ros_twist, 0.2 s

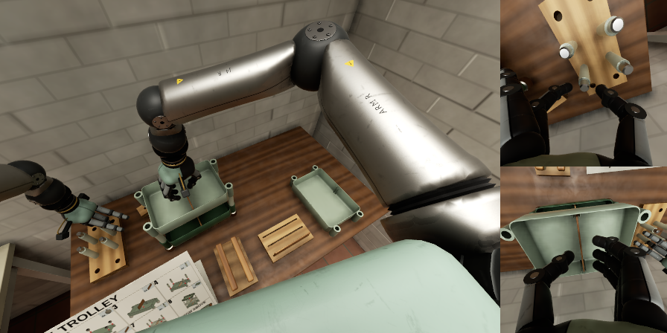R 492 94 314, 8 13 -99, -25 96 11, 28, tips 0 -24 145, 23 22 147, 0 22 147, -23 22 147. L 547 442 135, 0 0 -100, 29 96 0, 35, tips 0 28 145, 23 -99 132, 0 -25 146, -23 -99 133. Base. Camera 128 -18 830, 59 -17 -79, -28 -96 0

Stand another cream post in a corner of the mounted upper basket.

right_twist: {linear: {x: 0.000, y: 0.000, z: 0.000}, angular: {x: 0.00, y: 0.00, z: 0.00}}
right_gripper: {position: 0.029}
right_thumb: {thumb_x: 0.000, thumb_y: 0.000, thumb_z: 0.000}
right_index: {index_x: 0.000, index_y: 0.000, index_z: 0.000}
right_middle: {middle_x: 0.000, middle_y: 0.000, middle_z: 0.000}
right_ring: {ring_x: 0.000, ring_y: 0.000, ring_z: 0.000}
left_twist: {linear: {x: 0.001, y: 0.001, z: -0.122}, angular: {x: 0.00, y: 0.00, z: 0.00}}
left_gripper: {position: 0.032}
left_thumb: {thumb_x: 0.000, thumb_y: 0.006, thumb_z: -0.001}
left_index: {index_x: 0.000, index_y: 0.000, index_z: -0.005}
left_middle: {middle_x: 0.000, middle_y: -0.011, middle_z: 0.003}
left_ring: {ring_x: 0.000, ring_y: 0.000, ring_z: -0.005}
cmd_vel: {linear: {x: 0.000, y: 0.000}, angular: {z: 0.00}}
